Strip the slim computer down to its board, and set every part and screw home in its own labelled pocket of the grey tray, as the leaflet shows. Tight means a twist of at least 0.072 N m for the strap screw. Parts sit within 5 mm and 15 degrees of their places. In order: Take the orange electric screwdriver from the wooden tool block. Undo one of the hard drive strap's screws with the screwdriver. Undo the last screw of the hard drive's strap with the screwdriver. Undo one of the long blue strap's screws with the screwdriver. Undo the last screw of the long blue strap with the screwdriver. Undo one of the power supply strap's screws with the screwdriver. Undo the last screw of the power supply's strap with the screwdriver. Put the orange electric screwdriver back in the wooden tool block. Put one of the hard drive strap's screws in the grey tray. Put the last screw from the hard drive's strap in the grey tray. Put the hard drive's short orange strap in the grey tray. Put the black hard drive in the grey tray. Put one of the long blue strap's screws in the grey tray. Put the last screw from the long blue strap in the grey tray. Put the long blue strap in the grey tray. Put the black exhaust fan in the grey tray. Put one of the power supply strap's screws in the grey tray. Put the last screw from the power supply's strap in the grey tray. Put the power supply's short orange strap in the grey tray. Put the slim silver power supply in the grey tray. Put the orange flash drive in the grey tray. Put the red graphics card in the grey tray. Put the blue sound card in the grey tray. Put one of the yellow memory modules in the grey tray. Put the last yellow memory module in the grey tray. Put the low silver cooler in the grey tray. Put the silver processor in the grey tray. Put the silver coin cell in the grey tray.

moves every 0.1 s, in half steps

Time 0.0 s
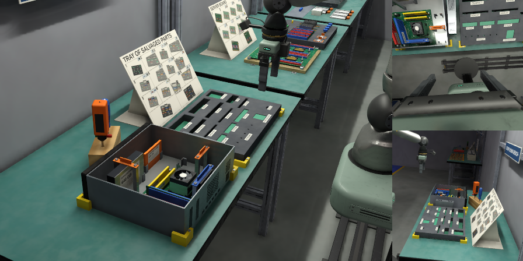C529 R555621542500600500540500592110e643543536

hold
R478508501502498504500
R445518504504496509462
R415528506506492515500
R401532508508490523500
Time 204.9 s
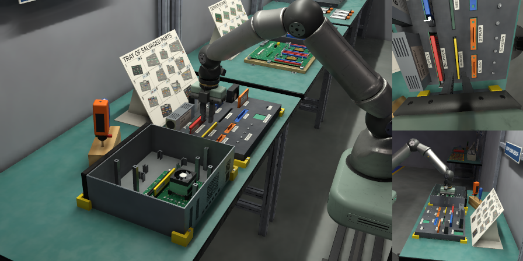C529 R513675582500600500591500458018e571571530

R458472409
R458482405
R456488404
R456492404
R456496404
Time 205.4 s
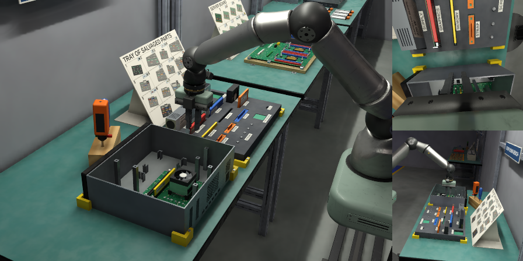C529 R501670556500600500591500458018e572571518

R456500404
R456504404e488524453
R456508404e486528452
R457514405
R459522411
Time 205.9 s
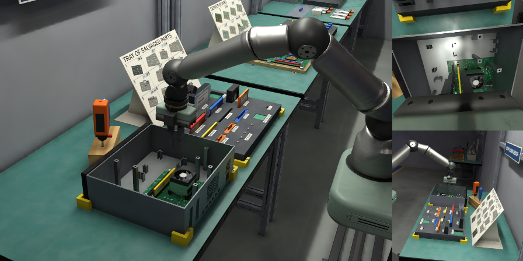C529 R489672530500600500591500458018e568578505

R465534426
R475542443
R486548469
R494548487
R498532496
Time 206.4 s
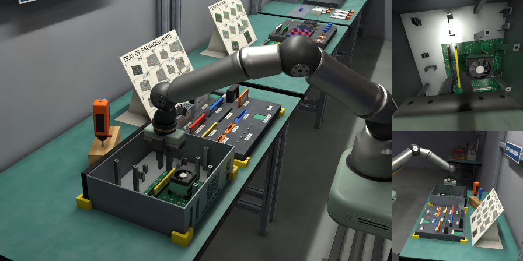C529 R483683517500600500591500458018e563587500

hold
hold
hold
R501516502
R501534502
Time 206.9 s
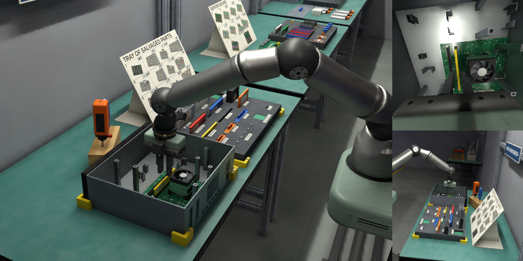C529 R483687517500600500591500458018e563588500

R500540500
R500532500
R501518502
hold
R500502500
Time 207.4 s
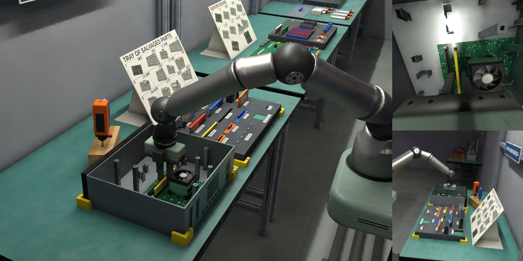C529 R483693517500600500591500458018e561591500

R500500500500500500482
R500500500
hold
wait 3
R500482500
R501462502
